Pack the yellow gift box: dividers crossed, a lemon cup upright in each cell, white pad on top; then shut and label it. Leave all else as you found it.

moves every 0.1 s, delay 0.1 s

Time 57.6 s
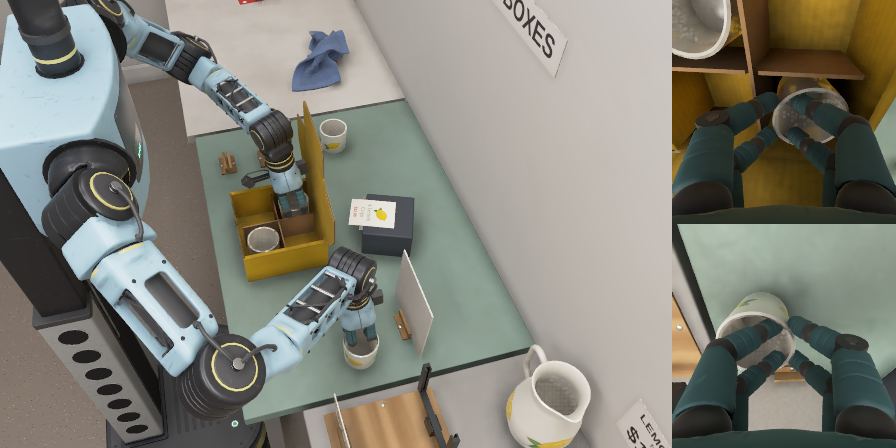C550 R509756399507600506475496597002t518492631i519510631m481510631r481493631e461677338 L477754477516599495476508597009t518513630i519488630m481486631r481511630e418697537

R481465518501501495500 L496468505t500506500i500493500m500495500r500508500
R467464532502500491500 L492465513500500499500m500495500r500508500
R456462543505500487500 L483473531500500496500m500496500
R451461549507500485500 L474485548501500493500t500501501i500498501
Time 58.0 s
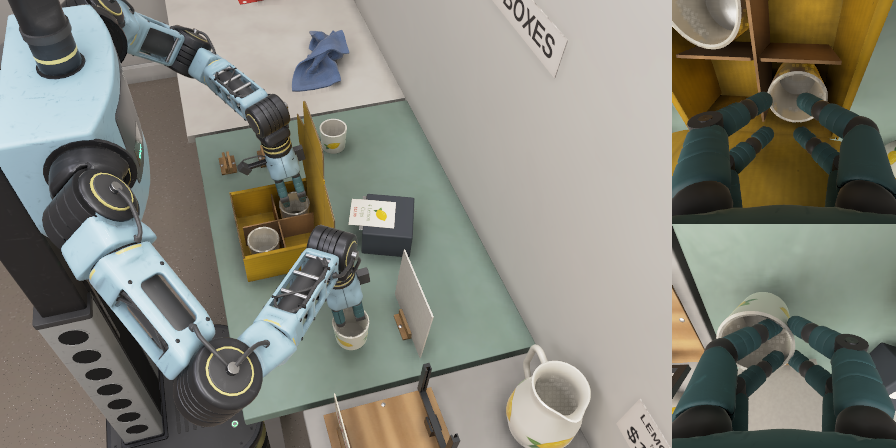C550 R499742410519598509476496597002t518492631i519510631m481510631r481493631e459675336 L474742483519598495476509597022t518519630i519481631m481481631r481519630e416693542

R450462551509500488500 L468495562502500491500r500501501
R451465553509499492500 L468498567503500490500
R454470557506499500500 L477498569505500491500
R459476561503499506500 L488498570506500493500
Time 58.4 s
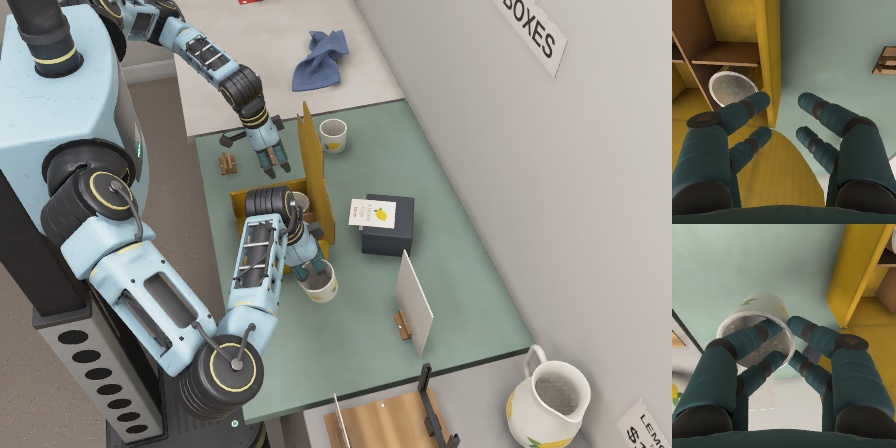C550 R482730430527595518475489596002t518492631i519510631m481510631r481493631e462680342 L465741506530595499477508597023t518520631i519480631m481480631r481520631e396680558

R470485567498500511500 L503499571506500497500
R480493571495500512500 L515500570506500500500
R492501570494500510500 L529500564504500503500
R500504562495500507500 L540500556502499506500
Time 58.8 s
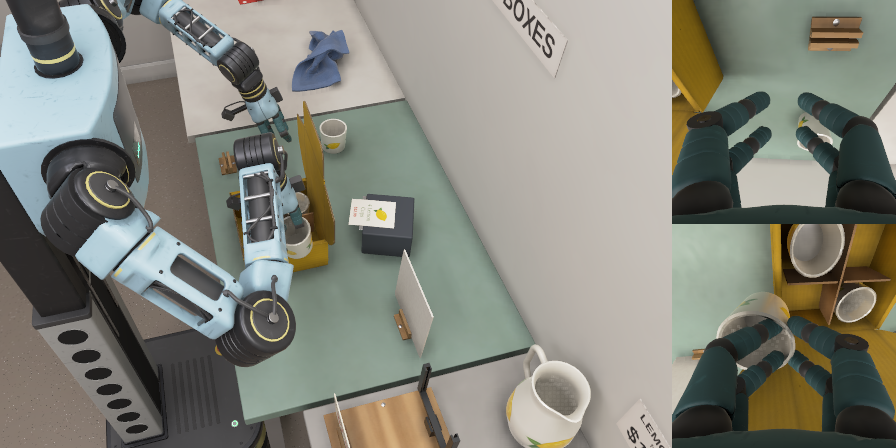C550 R477728451515598513476491597002t518492631i519510631m481510631r481493631e471689369 L470741528530595504478503597023t518520631i519480631m481480631r481520631e390669563

R504505545 L551500540499499509500
R504504528 L558500524497500512500e557526483
R503503513e502497513 L560499510496500513500
R501501504501500500500 L556499503496500512500
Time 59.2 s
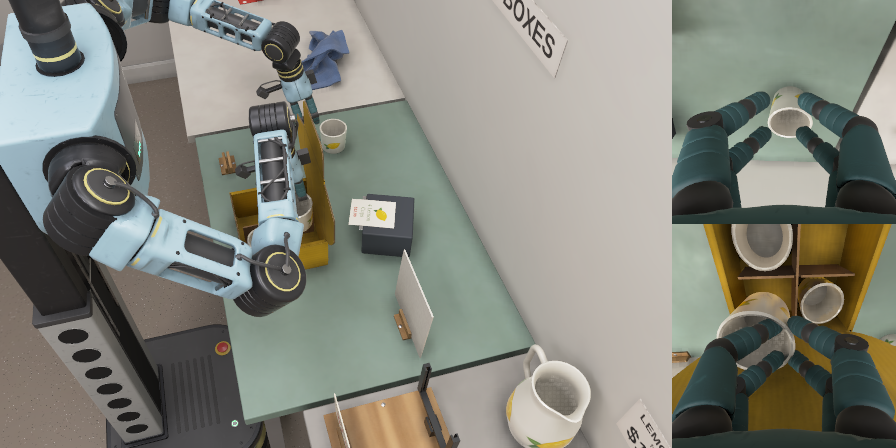C550 R478730465512599510477493597002t518492631i519510631m481510631r481493631e473689383 L489742540518598501477503597023t518520631i519480631m481480631r481520631e406676558

L542499500498500509500
L528499499
L514498499
hold
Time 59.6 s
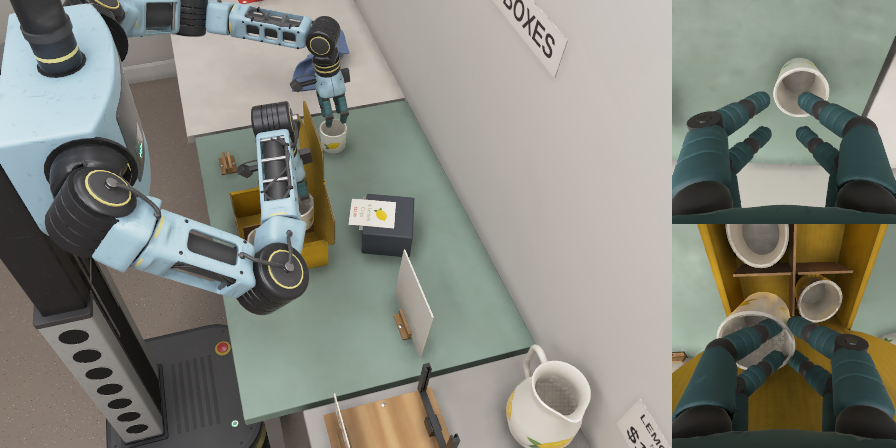C550 R479730465512599511477492597002t518492631i519510631m481510631r481493631e473689384 L502742540509600499476504597023t518520631i519480631m481480631r481520631e420679551

R499499499 L500499499500500500500
hold
hold
Rt501514493i499476486m499477487r499522487
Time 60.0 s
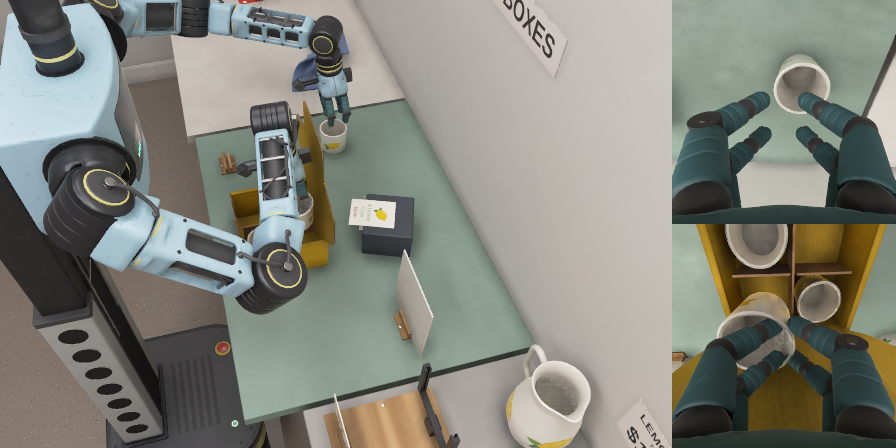C550 R479730465512599511477492597002t518492631i519510631m481510631r481493631e473689383 L502742540509600498476504597023t518520631i519480631m481480631r481520631e421679551

hold
R499499498 L499499497
R499499497i499476487m499477487r499522487
R500499497i499477487m499477487r499522487
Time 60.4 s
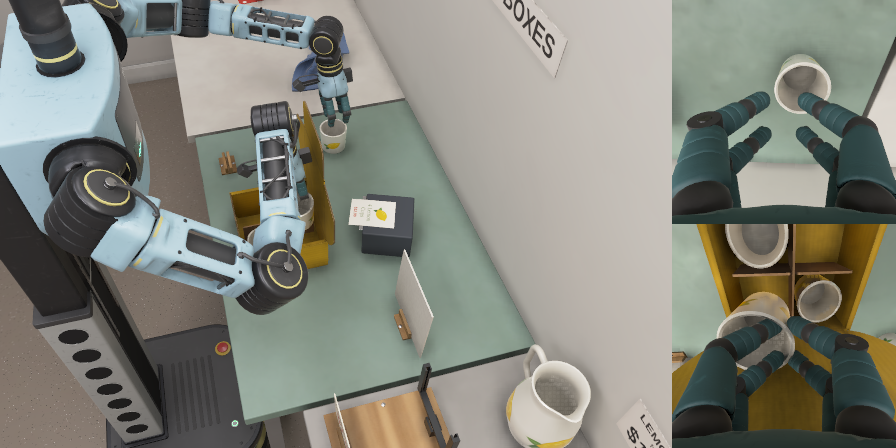C550 R479730465512599511477492597002t518492631i519510631m481510631r481493631e473689383 L502742540509600498476504597023t518520631i519480631m481480631r481520631e421679551

Ri499477487m499477487r499522487
Ri499477487m499477487r499522487
Ri499476487m499477487r499522487
Ri499476487m499477487r499522487
R501505498i499476487m499477487r499522487
R504515498i499477487m499477487r499522487
